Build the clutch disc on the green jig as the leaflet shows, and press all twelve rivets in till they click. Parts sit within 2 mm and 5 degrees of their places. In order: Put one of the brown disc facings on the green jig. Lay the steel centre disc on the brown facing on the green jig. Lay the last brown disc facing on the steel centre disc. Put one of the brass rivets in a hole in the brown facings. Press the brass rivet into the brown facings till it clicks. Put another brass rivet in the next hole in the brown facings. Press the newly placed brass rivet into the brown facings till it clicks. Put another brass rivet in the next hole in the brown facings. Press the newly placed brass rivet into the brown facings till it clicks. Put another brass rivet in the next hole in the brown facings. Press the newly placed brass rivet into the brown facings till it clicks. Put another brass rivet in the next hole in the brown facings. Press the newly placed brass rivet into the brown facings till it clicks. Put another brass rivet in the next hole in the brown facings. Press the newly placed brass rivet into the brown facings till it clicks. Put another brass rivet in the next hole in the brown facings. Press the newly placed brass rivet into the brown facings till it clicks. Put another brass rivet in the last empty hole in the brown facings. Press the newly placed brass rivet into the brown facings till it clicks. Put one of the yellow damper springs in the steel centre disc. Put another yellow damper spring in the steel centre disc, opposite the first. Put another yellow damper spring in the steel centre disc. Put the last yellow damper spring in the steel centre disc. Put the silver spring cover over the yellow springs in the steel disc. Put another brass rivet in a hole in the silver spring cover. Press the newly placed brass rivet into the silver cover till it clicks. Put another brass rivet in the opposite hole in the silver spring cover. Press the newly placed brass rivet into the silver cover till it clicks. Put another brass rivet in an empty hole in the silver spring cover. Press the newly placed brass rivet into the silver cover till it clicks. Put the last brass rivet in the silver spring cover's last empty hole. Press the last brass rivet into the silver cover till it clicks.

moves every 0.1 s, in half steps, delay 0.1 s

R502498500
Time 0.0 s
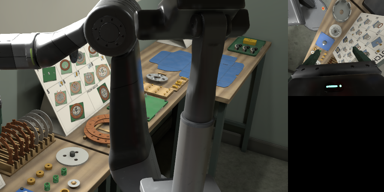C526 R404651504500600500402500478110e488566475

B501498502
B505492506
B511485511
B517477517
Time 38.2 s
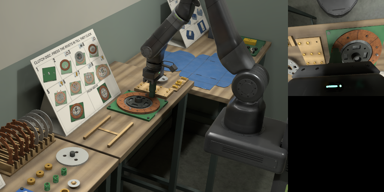C526 R521721707500600500457500410000e553581675

R502518500
hold
hold
hold
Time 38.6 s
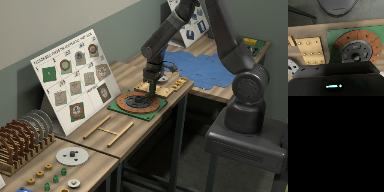C526 R521721707500600500457500410000e552581675

hold
R502506500
R502490504500500500521
R508466519
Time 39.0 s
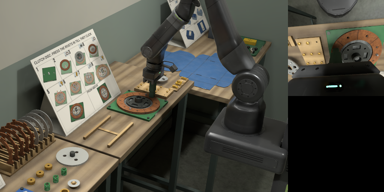C526 R521721707500600500457500410000e552581675

R515448537
R520468557
R523500568
R518522549
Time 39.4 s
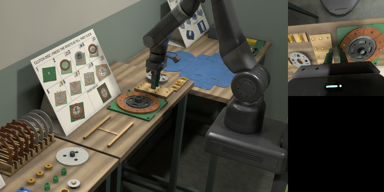C526 R524714717500600500457500410021e559578677

R508526519
R502516502
hold
hold
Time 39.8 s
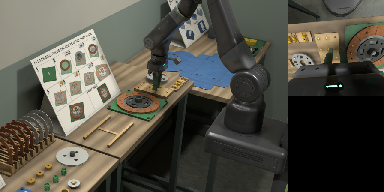C526 R526718722500600500457500410021e557581683

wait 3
R502506498
R502514498
R502516500
R502514500
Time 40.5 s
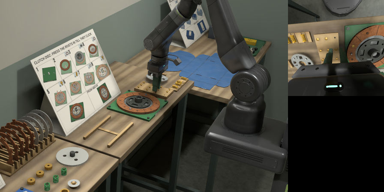C526 R526720722500600500457500410021e556582684

hold
hold
R500500498500502500479
hold
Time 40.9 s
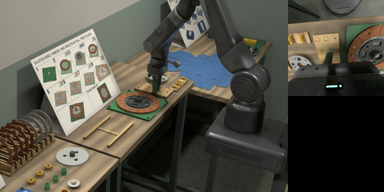C526 R526722722500600500457500410021e554583684

R502498500500500500500
hold
hold
hold
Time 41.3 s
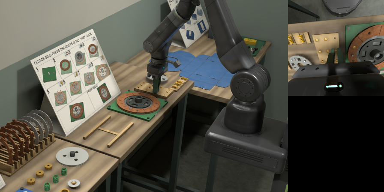C526 R526722722500600500457500410009e554583685

hold
R502490498
R500480498
R485470491
R467466483
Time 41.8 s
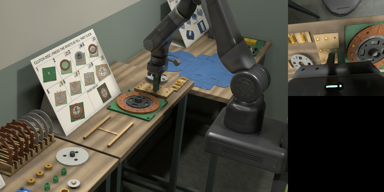C526 R525719722500600500457500410009e556582684

R437478469
R421494460
R435510467
R464516481
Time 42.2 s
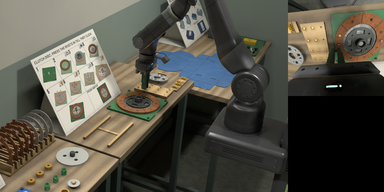C526 R511716715500600500457500410009e553582678

R487510493
R498502498
hold
hold
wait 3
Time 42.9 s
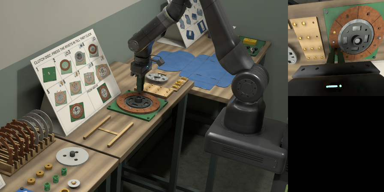C526 R508718713500600500457500410009e549584677

R502506498
R502512498
R500514500
R500514500500500500510
R502508500500500500507
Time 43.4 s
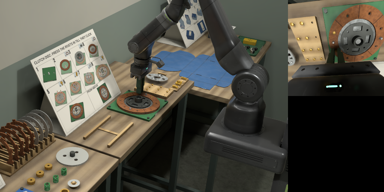C526 R508720713500600500457500410009e547585678

hold
hold
hold
R502492498
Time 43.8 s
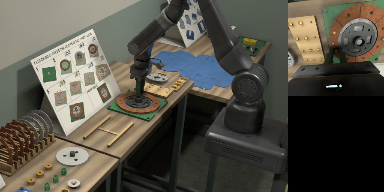C526 R508721713500600500457500410018e547586678

R502484498500500500485
R502488500
hold
R500508500
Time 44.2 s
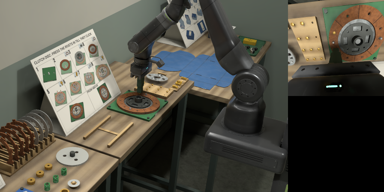C526 R508719713500600500457500410000e548585678

R502514498
R502518498
R502518498
R502520500
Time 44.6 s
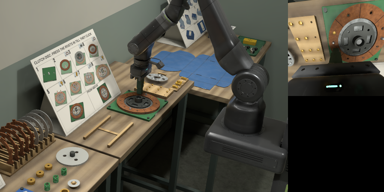C526 R508721713500600500457500410000e547586678

hold
hold
R502506498
R504490502500500500521
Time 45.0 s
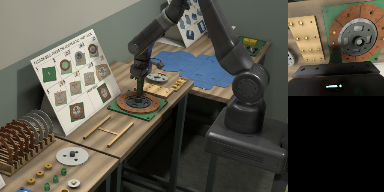C526 R508721713500600500457500410000e546586678

R513466515
R525448532
R536468551
R541500561
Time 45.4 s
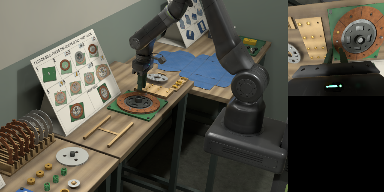C526 R511715717500600500457500410021e552583678

R527522542
R511526517
R504516502
hold
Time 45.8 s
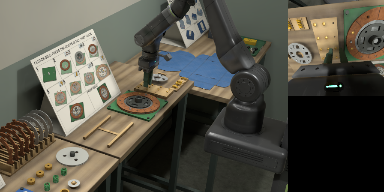C526 R516718726500600500457500410021e552585685

hold
hold
hold
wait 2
R502506500
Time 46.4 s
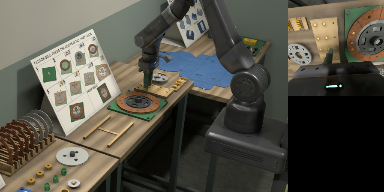C526 R516718726500600500457500410021e552585685

R502514500
R502516500
R502514498
hold
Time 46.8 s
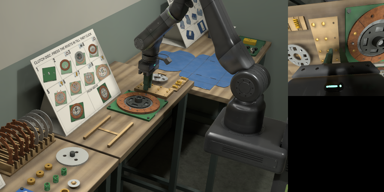C526 R516721726500600500457500410021e551586686

hold
R500498500500500500479
hold
hold
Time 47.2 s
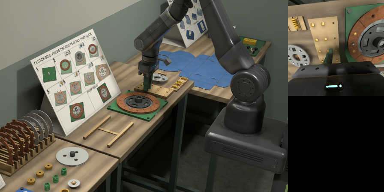C526 R516722726500600500457500410021e550587686

hold
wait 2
R502498498
R502492498
R500482498
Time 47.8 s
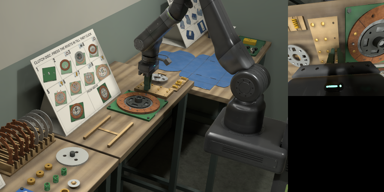C526 R516722726500600500457500410009e550587686

R493470490
R480466479
R455476459
R431490443
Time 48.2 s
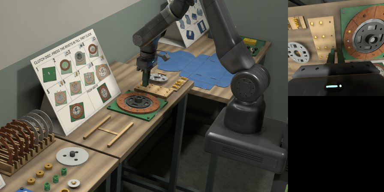C526 R513716723500600500457500410009e552584683

R423500436
R429502439
R451508458
R474514478
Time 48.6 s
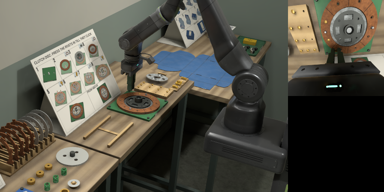C526 R497716710500600500457501410009e545586675

R491510491
hold
R502500500
hold
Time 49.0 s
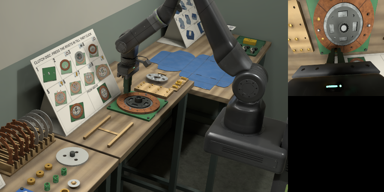C526 R495718708500600500457500410009e543588674

hold
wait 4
R502504500
R502512500
R500514500
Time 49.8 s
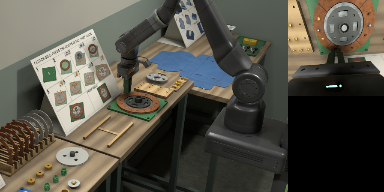C526 R495719709500600500457500410009e542588674

R500512498500500500510
R502506498500500500507
hold
R502500500
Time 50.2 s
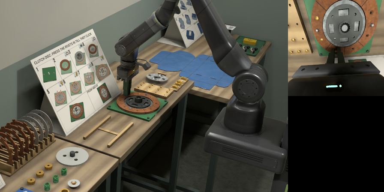C526 R495721709500600500457500410009e541589675

hold
hold
R502496500
R502490500
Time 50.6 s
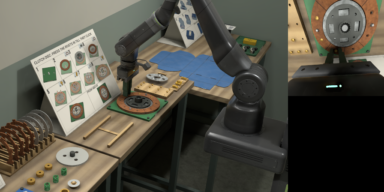C526 R495721709500600500457500410016e540590675

R502486500
R502488500
hold
hold
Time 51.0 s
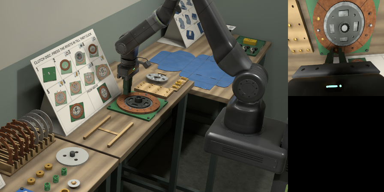C526 R495719709500600500457500410016e542589674

R502500498500500500485
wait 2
R500498500
hold
R502498500
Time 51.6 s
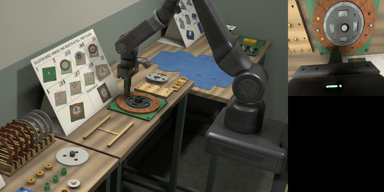C526 R495719709500600500457500410000e542589674

R502500500
R502506500
R502514500
R502518500
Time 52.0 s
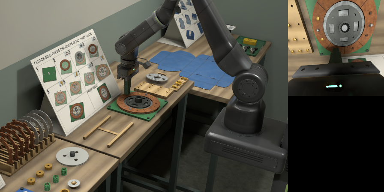C526 R495720709500600500457500410000e541589675

R502518498
R502520498
hold
hold
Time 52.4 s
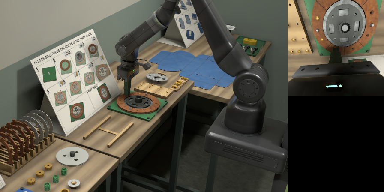C526 R495721709500600500457500410000e540590675

R502502498
R504486504500500500521
R521474532
R539472563
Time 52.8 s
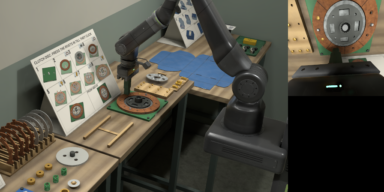C526 R495719710500600500457500410000e541589675

R551482584
R551496586
R537506565
R523512538
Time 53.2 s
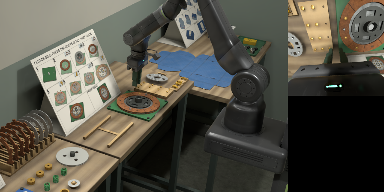C526 R505717727499600500457500410021e547587684

R511510515
hold
R502498498
hold
hold
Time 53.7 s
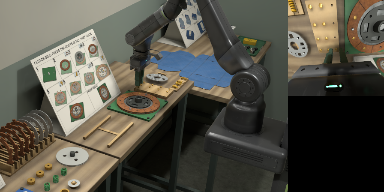C526 R507719731500600500457500410021e548589687

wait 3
R502506500
R502512500
R500514498
R500514498
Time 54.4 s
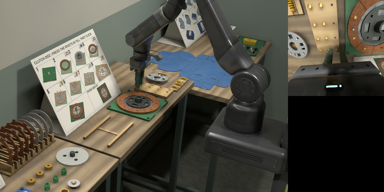C526 R507720731500600500457500410021e547589688

hold
R502502500
R502498500500500500479
hold
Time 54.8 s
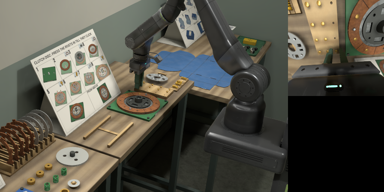C526 R507722731500600500457500410021e546591688

hold
R502500498
R502498498
R502490498
R500482496
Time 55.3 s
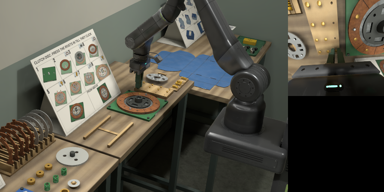C526 R507722731500600500457500410008e546591688

R495472486
R488466473
R474474446
R460490419
